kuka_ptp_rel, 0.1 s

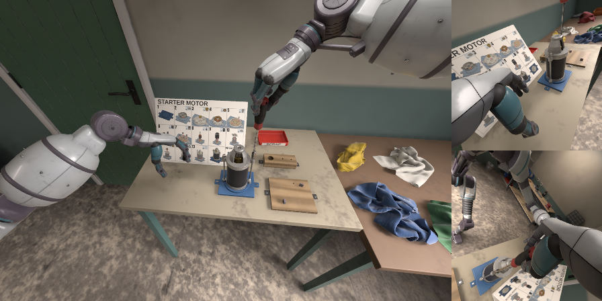R joints 126 45 -89 99 137 -73 -76, 643 -57 373, 10 19 -98, -56 82 11, 11, tips 17 37 152, 25 81 154, 9 55 79. L joints 49 56 -22 116 80 -71 5, 619 244 125, -18 -25 -95, -81 58 0, 84, tips 22 -6 153, 33 -110 155, 9 -110 154. Torso joints 465. Base. Camera 207 8 609, 72 7 -69, 9 -100 0

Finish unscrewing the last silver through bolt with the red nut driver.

R: PTP_REL {A1 -0.06, A2 -0.17, A3 -0.04, A4 -0.25, A5 0.00, A6 -0.06, A7 -0.07}
R: GRIP(0.3)
R: SET_thumb({thumb_x -1.4, thumb_y -0.5, thumb_z 0.4})
L: PTP_REL {A1 0.07, A2 -0.09, A3 -0.06, A4 -0.24, A5 0.05, A6 -0.03, A7 -0.15}
L: GRIP(84.5)
